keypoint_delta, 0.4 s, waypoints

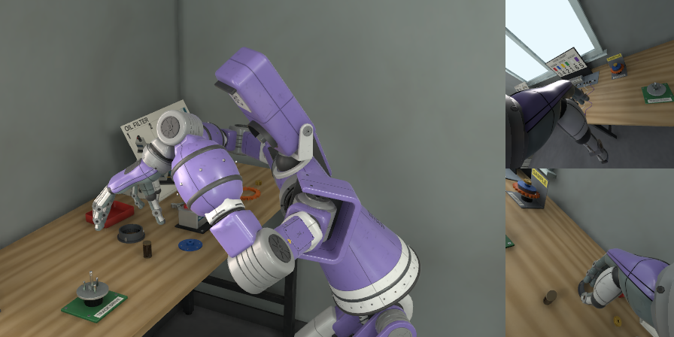R -309 784 1720, 0 100 -1, -98 0 18, 20, tips 15 30 124, 23 64 126, 6 64 126, -10 40 66. L -238 553 1138, 0 100 0, 100 0 6, 96, tips 15 12 123, 21 -106 124, 4 -106 125, -13 -107 122. Base. Camera 933, 0 36 93, 100 -1 0

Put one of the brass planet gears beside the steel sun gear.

R545499644494501498505501504t500501500i500500500m500500500r500500500 L500500500500500500500500500 B500500500
